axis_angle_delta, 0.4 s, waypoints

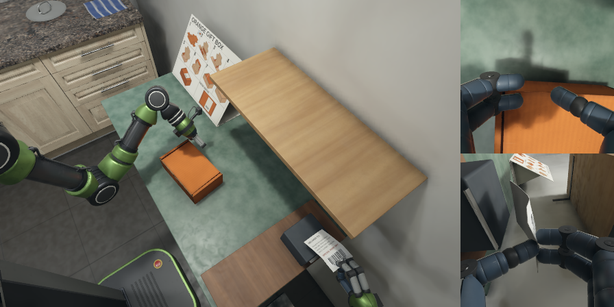R 662 -355 156, 28 96 0, 0 0 100, 0, tips 0 -7 129, 12 7 130, -12 6 130. L 554 245 108, 31 -3 -95, 12 -99 7, 26, tips 0 22 130, 12 -21 131, -12 -21 131. Base. Camera 329 -291 925, 31 43 -85, 83 -56 1

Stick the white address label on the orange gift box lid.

right position: 2.1 6.8 0.8; rotation: -0.21 0.56 -0.80 14.2; thumb: 0.0 0.4 -0.3; index: 0.0 -0.4 -0.2; middle: 0.0 -0.4 -0.2
left position: 0.0 0.0 0.0; gripper: 2.6; thumb: 0.0 0.0 0.0; index: 0.0 0.0 0.0; middle: 0.0 0.0 0.1
base: 0.0 0.0 0.0
